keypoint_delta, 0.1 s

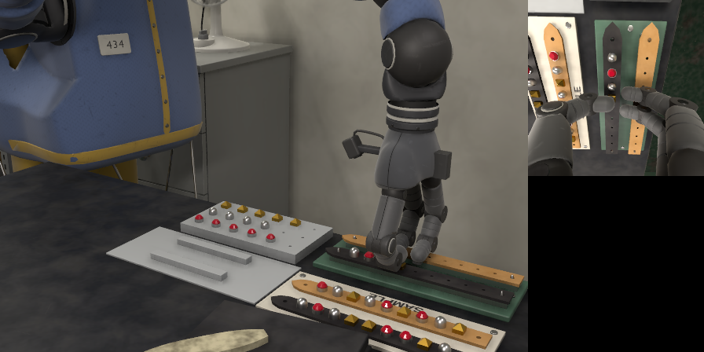R 174 372 745, 0 100 0, 59 0 81, 8, tips 0 -13 152, 15 17 160, -15 17 160. Base. Camera 396, 0 32 95, 100 0 0

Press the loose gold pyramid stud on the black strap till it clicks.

R503489507493500489509500511t500486514i500500500m500500500 B500500500
